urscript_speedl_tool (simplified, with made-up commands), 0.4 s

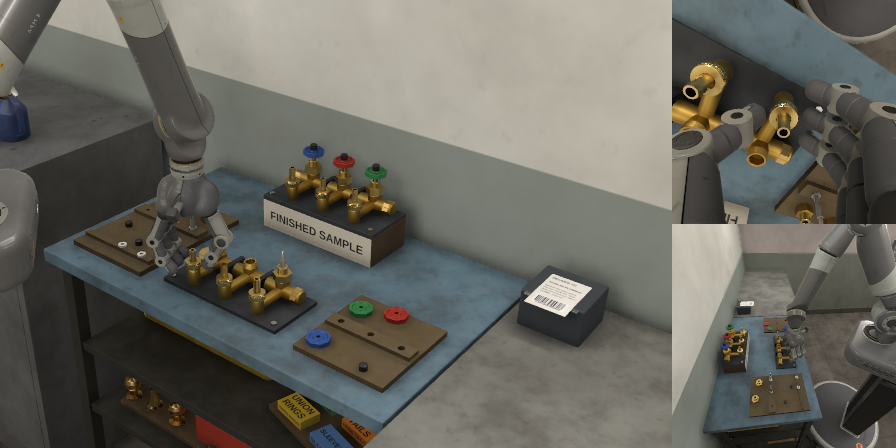R -248 852 1429, 0 100 0, -98 0 20, 37, tips 0 -31 176, 30 29 178, 0 29 178, -30 28 178. Base. Camera 917, 1 48 88, 100 -2 0

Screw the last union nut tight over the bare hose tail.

speedl(in_tool([-0.002, 0.000, 0.009, 0.00, 0.00, -1.39]), a=5)
rq_move(194)
set_thumb([0.000, 0.000, 0.000])
set_index([0.000, 0.000, 0.000])
set_middle([0.000, 0.000, 0.000])
set_ring([0.000, 0.000, 0.000])
set_base([0.000, 0.000, 0.000])
